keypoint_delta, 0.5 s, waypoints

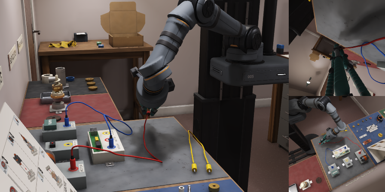R 14 419 1225, -6 65 76, -16 74 -65, 16. Base. Camera 487, 0 29 96, 100 1 0

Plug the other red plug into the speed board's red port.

R471443481527562440513526461 B500500500
